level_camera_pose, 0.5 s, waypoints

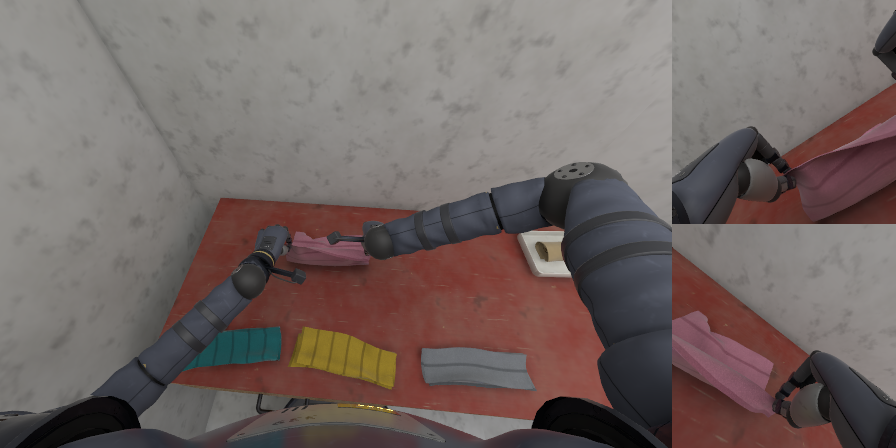R 90 670 393, 0 100 -3, 9 3 100, 0, tips 15 38 125, 17 51 126, 6 45 63, -10 43 56, -22 42 51. L -135 658 403, 12 90 41, -9 42 -90, 0, tips 15 -38 126, 17 -52 126, 7 -45 63, -10 -43 56, -22 -41 51. Base. Head 0 54. Camera 1595, 0 81 58, 100 0 0
R522668348500600497509503600000t500500500i500500500m500500500r500500500l500500500 L466665351512590541491542410000t500500500i500500500m500500500r500500500l500500500 B500500500 E500500

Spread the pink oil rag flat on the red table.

R522675339500600493509507599000t505534483i507466481m500500501r500500499l501499501 L465673341509588547492548413000t504464482i506533482l501501501 E499500
